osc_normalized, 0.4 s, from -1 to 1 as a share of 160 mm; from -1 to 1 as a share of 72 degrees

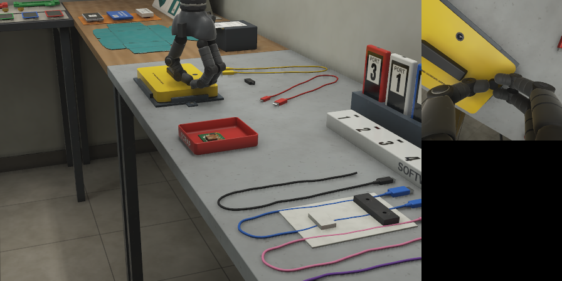R 532 -579 886, -1 1 -100, -17 -99 -1, 7, tips 0 -16 158, 15 14 160, -15 13 160. Base. Camera -636 -1196 1278, 83 41 -37, 44 -90 -1

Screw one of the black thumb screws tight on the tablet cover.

[0.007, -0.010, 0.003, -0.009, 0.003, -0.577, 1.00, 0.000, 0.000, 0.000, 0.000, -0.012, -0.005, 0.000, -0.013, -0.005, 0.000, 0.000, 0.000]
